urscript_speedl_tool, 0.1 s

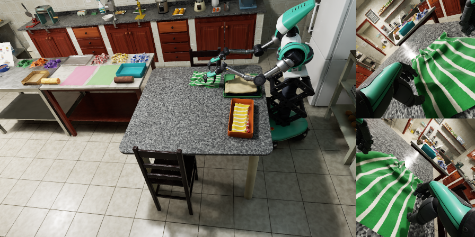R 194 1273 2078, -16 99 1, -98 -16 12, 52, tips 15 13 125, 21 80 125, 4 80 125, -12 80 122, -27 82 109. L 141 1273 1859, -15 99 5, 93 16 -32, 54, tips 15 -11 125, 21 -81 126, 4 -80 125, -13 -80 122, -27 -82 109. Base. Camera 2109, -9 68 73, 99 13 0

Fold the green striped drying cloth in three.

speedl(in_tool([0.017, 0.035, 0.025, 0.25, 0.01, -0.01]), a=5) # right
rq_move(136) # right
set_thumb([0.000, 0.041, -0.005]) # right
set_index([0.000, -0.027, 0.000]) # right
set_middle([0.000, 0.000, 0.000]) # right
set_ring([0.000, 0.000, 0.000]) # right
set_little([0.000, -0.015, -0.001]) # right
speedl(in_tool([0.023, -0.032, 0.027, -0.30, -0.01, -0.01]), a=5) # left
rq_move(126) # left
set_thumb([0.000, -0.021, 0.000]) # left
set_index([0.000, 0.000, 0.000]) # left
set_middle([0.000, 0.000, 0.000]) # left
set_ring([0.000, 0.000, 0.000]) # left
set_little([0.000, 0.011, 0.003]) # left
set_base([0.000, 0.000, 0.00])
